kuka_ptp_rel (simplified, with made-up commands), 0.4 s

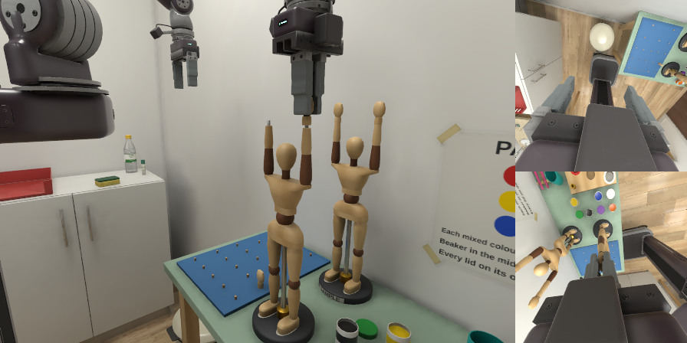R joints 45 10 35 86 0 48 47, 342 -468 409, 1 -1 -100, -100 3 -1, 11. L joints -14 11 6 108 0 55 14, 401 103 490, 0 0 -100, 0 -100 0, 94. Torso joints 859. Base. Camera 24 -757 400, 60 77 -21, 79 -61 0

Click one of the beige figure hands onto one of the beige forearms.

R: PTP_REL {A1 -0.01, A2 0.80, A3 0.63, A4 -0.03, A5 0.00, A6 -1.36, A7 0.01}
R: GRIP(0.0)
L: PTP_REL {A1 -0.07, A2 0.12, A3 -0.02, A4 -0.13, A5 -0.02, A6 0.07, A7 0.08}
